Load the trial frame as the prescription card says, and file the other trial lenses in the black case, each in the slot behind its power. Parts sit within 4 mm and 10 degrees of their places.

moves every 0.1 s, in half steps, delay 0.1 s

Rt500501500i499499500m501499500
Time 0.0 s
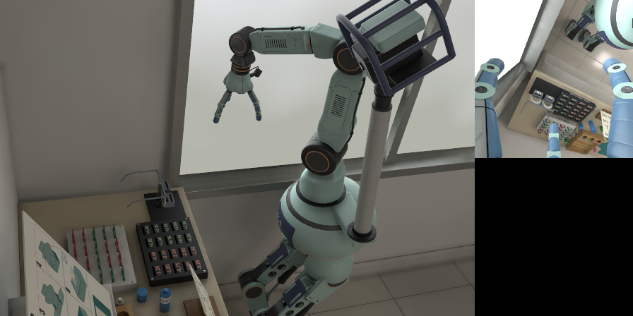C538 R531769658500600500528500404142t500418647i571541647m429541647e604685616

Rt500502500i495497501m505497501
Rt500520506i482489506m518489506
Rt500527507i482490505m518490505
Rt500527506i481490504m519489504
Rt500531501i481489502m519489502
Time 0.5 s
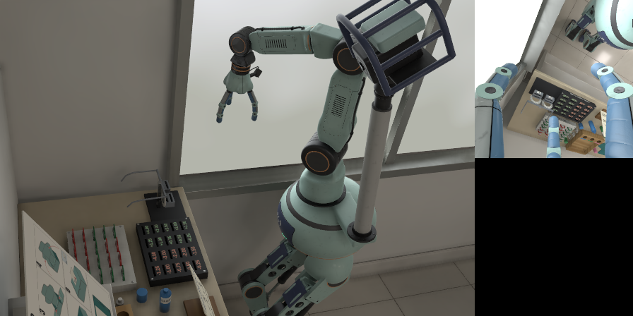C538 R531769658500600500528500404097t500446654i550529652m450529652e604685616

Rt500534496i481489501m519489501
Rt500534492i482489499m518490499
Rt500532488i486492498m514492498
Rt500530484i490494497m510495497
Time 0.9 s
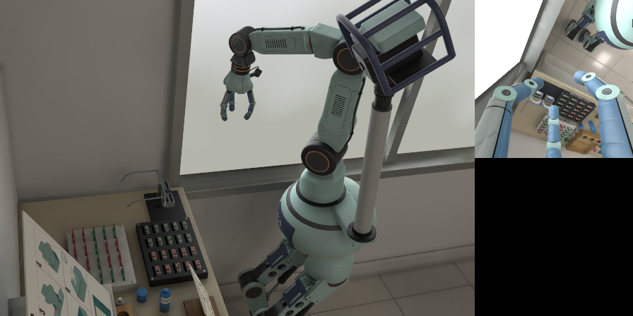C538 R531769658500600500528500404043t500484647i532518652m468518652e604685616

Rt500527481i493496497m507496497
Rt500524478i494497497m506497497
Rt500519480i494497496m506497496
Rt500516483
